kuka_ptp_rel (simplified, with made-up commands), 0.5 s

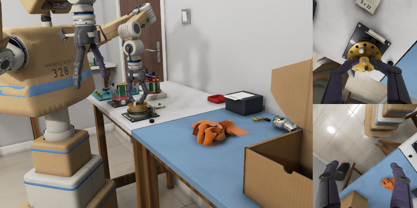R joints 154 26 -123 111 -71 49 77, 336 -235 1082, 0 0 -100, 0 100 0, 126, tips 0 -74 146, 0 74 147. L joints 116 23 -109 127 -70 12 1, 304 176 892, 0 0 -100, 98 -20 0, 22, tips 0 18 145, 0 -21 146. Torso joints 442. Base. Camera 769 -939 1236, -31 91 -29, 95 31 -5

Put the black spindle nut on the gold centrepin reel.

R: PTP_REL {A1 -0.04, A2 0.13, A3 0.09, A4 0.27, A5 0.08, A6 -0.14, A7 0.23}
L: PTP_REL {A1 4.52, A2 -0.98, A3 1.97, A4 -3.41, A5 -0.85, A6 6.80, A7 5.40}
L: GRIP(42.1)
L: SET_thumb({thumb_x 0.0, thumb_y 11.6, thumb_z 1.3})
L: SET_index({index_x 0.0, index_y -8.1, index_z 1.4})
SET_torso({t1 0.8})
